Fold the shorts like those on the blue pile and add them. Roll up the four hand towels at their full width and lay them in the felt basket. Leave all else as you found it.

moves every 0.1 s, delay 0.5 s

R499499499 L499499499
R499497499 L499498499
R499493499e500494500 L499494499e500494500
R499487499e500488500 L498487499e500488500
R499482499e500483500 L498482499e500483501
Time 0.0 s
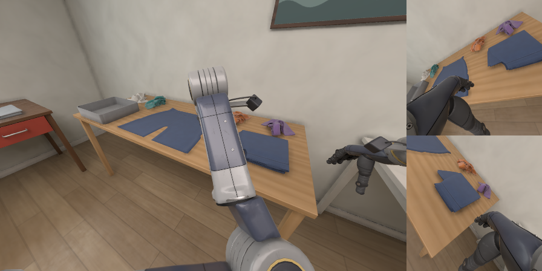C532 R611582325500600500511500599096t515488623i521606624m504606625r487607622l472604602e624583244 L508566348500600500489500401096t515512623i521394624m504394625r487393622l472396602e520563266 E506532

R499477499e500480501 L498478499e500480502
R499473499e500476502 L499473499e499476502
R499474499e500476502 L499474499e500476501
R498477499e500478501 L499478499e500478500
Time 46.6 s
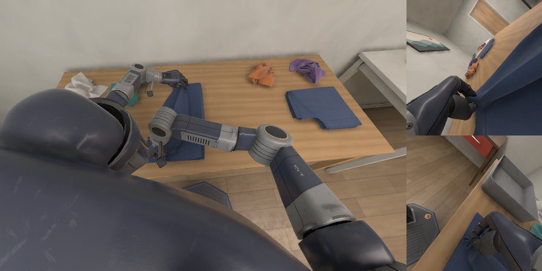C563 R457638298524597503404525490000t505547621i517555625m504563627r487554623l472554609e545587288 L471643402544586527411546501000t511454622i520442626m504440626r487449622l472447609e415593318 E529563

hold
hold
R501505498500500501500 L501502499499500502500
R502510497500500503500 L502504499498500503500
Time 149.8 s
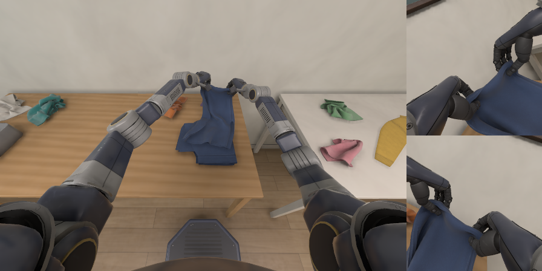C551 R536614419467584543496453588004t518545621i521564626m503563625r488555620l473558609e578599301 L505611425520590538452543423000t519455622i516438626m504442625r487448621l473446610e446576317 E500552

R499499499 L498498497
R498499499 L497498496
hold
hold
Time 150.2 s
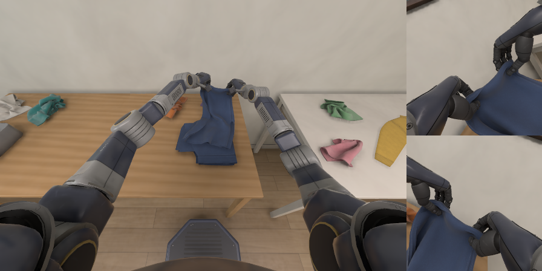C551 R536615420467584543495453588004t518545621i521564626m503563625r488555620l473558609e577599301 L505612426520590538453543423000t519455622i516438626m504442625r487448621l473446610e447576317 E500552

hold
R499487492 L499486490500501499500e485494500
R498474486500499499500 L497474482e471493500
R496469483501498499500 L495469478500500499500
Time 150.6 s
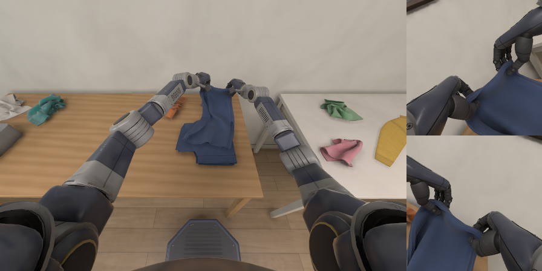C551 R535615420467584543495453588004t518545621i521564626m503563625r488555620l473558609e577599301 L504612426519590538453543423000t519455622i516438626m504442625r487448621l473446610e447576317 E500552

R496470483501498499500 L495469477500500498500
R497470484500499499500 L496470479
R497470484500498499500 L496471480500501499500
R498471484501498499500 L497471480500501499500
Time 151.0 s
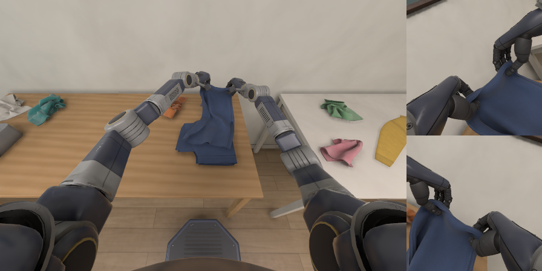C551 R535612418467584543495453588004t518545621i521564626m503563625r488555620l473558609e577599300 L504609424520590538452543423000t519455622i516438626m504442625r487448621l473446610e443576317 E500552

R497471484501498498500 L497470480500501498500e484491497
R496471483 L495471479501502498500e482490496
R495471481500500498500 L494474478500503498500
R495471480501500498500e507489503 L494474478500503498500
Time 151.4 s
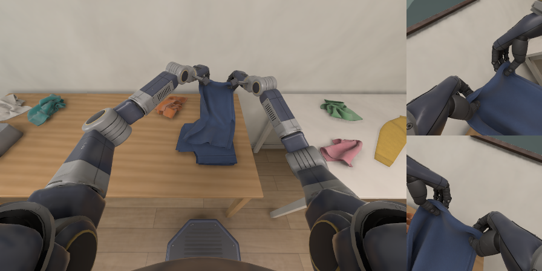C551 R534599412468585543492453588004t518545621i521564626m503563625r488555620l473558609e581598300 L503596415522590538453544424000t519455622i516438626m504442625r487448621l473446610e431573316 E500552

R495472481501499498500 L495474478500503497500
R495472481501499498500 L495474479500503497500
R495471481501499498500 L495474479500503498500
R495471481501499497500 L495474478500504498500
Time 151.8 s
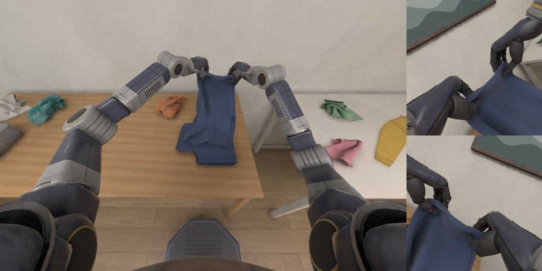C551 R533586405469585543489452587004t518545621i521564626m503563625r488555620l473558609e584596300 L501584407525589539452546425000t519455622i516438626m504442625r487448621l473446610e422570314 E500552

R495472480 L494474478500504497500
R495471480501500498500 L494475478500503497500e489492495
R495472481501500497500 L494475478500503498500e488491494
R493476480 L493479478500504498500e489495494
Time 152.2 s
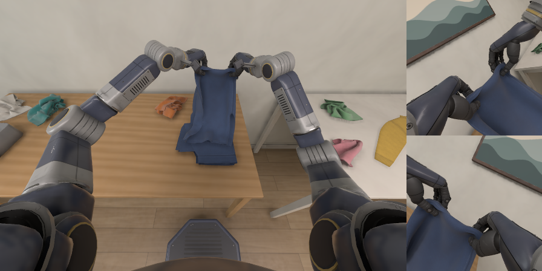C551 R531574397471585544487451586004t518545621i521564626m503563625r488555620l473558609e587591301 L499573398530588538451548427000t519455622i516438626m504443625r487448621l473446610e415568312 E500552

R491479479501500498500 L491483479500504497500
R490480478501500497500 L490484479500504497500
R490481478501501497500e500484506 L490485479500505497500
R490481478501501498500e499482506 L490485479500505497500
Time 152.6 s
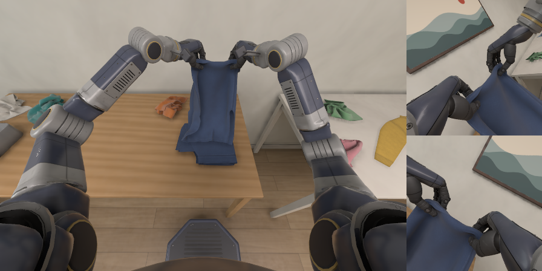C551 R529562389474585545485450585004t518545621i521564626m503563625r488555620l473558609e588586303 L497562389535586536449550430000t519455622i516438626m504443625r487448621l473446610e410565309 E500552

R491481478501501498500 L490484479500505498500
R490481478501501497500 L490484478499505498500
R490481478501501497500 L491485478499505497500
R490481479501501498500 L490485479500504497500
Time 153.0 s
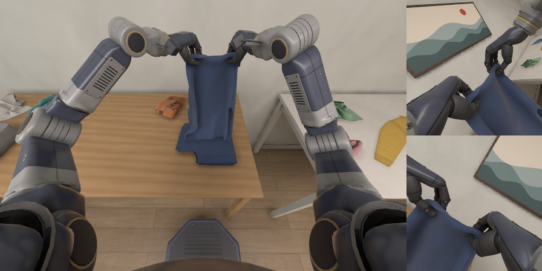C551 R525553380477586546483450585004t518545621i521564626m503563625r488555620l473558609e588580306 L493555380541585534447552434000t519455622i516438626m504443625r487448621l473446610e404564306 E500552

R490482478501501498500 L490486479500504497500e491500492
R489489477500500498500 L489491478499503498500
R487496476 L487497476499502499500
R486499476500500499500 L486501476500502499500
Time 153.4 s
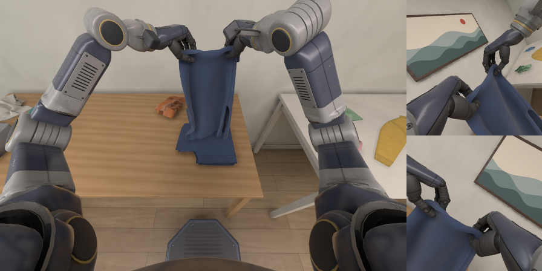C551 R521545371481586548482449584004t518545621i521564626m503563625r488555620l473558609e587572308 L489548371546583531444554437000t519455622i516438626m504443625r487448621l473446610e399565303 E500552

R486499477e493491504 L485501477
R486499477500500499500e492489504 L486501476499501500500
R486500476e490488504 L486500476499502500500
R486500476500500499500e489491505 L486500476499502499500
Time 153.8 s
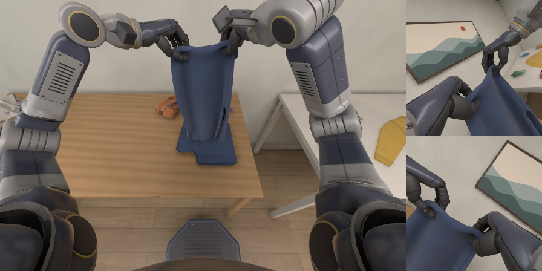C551 R516539362484586549482449584004t518545621i521564626m503563625r488555620l473558609e585565311 L485544362550582528443556440000t519455622i516438626m504443625r487448621l473446610e395566299 E500552

R487499478500500499500 L487500478
R493499486 L492500486
hold
hold
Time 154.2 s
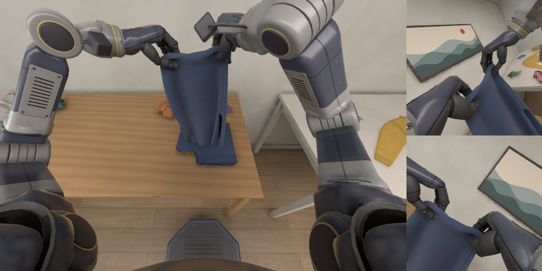C551 R510539352485586549481449584004t518545621i521564626m503563625r488555620l473558609e581561313 L478544352551581527442556441000t519454622i516438626m504443625r487448621l473446610e390570292 E500552

hold
hold
B500503500
B500508500
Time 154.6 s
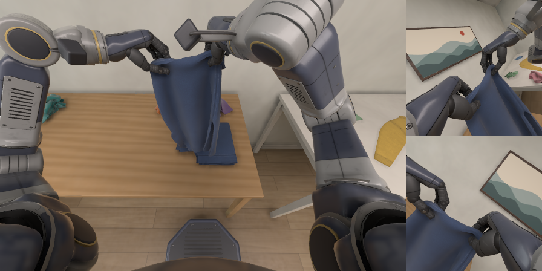C551 R505539345486586549481449584004t518545621i521564626m503563625r488555620l473558609e577557315 L474545345553581526442556441000t519454622i516438626m504443625r487448621l473446610e386573287 E500552

R499499498 B500514500
B500521500
B500527500
B500533500
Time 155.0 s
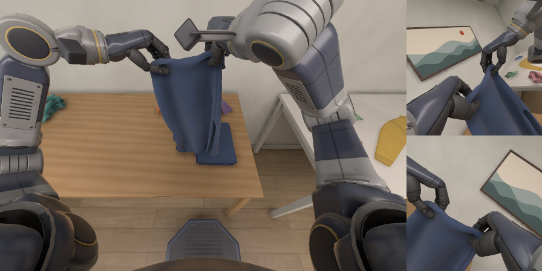C551 R505539345486586549481449584004t518545621i521564626m503563625r488555620l473558609e576557315 L474545345552581525442556441000t519454622i516438626m504443625r487448621l473446610e386573286 E500552

B500539500
B499544500
B499549500
B500553500
